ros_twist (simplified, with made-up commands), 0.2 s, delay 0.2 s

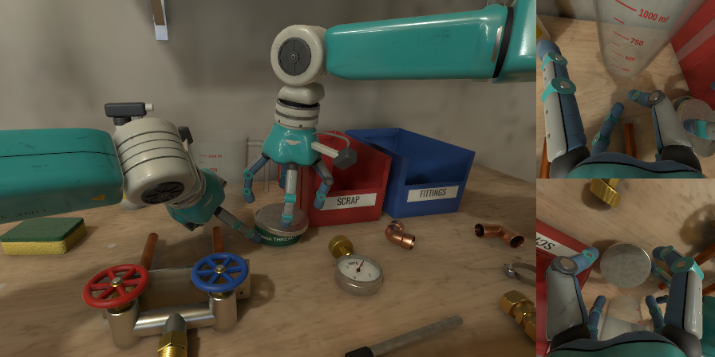R 578 -129 73, 15 6 -99, 20 98 9, 94, tips 0 -54 123, 54 0 123, 0 54 123, -54 0 123. L 626 -13 45, 74 -24 -63, 37 -63 68, 13, tips 0 14 124, 94 0 110, 0 -13 123, -95 0 110. Camera 168 -19 271, 92 -19 -36, -20 -98 0

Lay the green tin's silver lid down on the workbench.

right_twist: {linear: {x: 0.005, y: -0.001, z: -0.043}, angular: {x: 0.01, y: 0.05, z: 0.00}}
right_gripper: {position: 0.095}
right_thumb: {thumb_x: 0.000, thumb_y: 0.000, thumb_z: 0.000}
right_index: {index_x: 0.000, index_y: 0.000, index_z: 0.000}
right_middle: {middle_x: 0.000, middle_y: 0.000, middle_z: 0.000}
right_ring: {ring_x: 0.000, ring_y: 0.000, ring_z: 0.000}
left_twist: {linear: {x: 0.000, y: 0.000, z: 0.000}, angular: {x: 0.00, y: 0.00, z: 0.00}}
left_gripper: {position: 0.014}
left_thumb: {thumb_x: 0.000, thumb_y: 0.000, thumb_z: 0.000}
left_index: {index_x: 0.000, index_y: 0.000, index_z: 0.000}
left_middle: {middle_x: 0.000, middle_y: 0.000, middle_z: 0.000}
left_ring: {ring_x: 0.000, ring_y: 0.000, ring_z: 0.000}
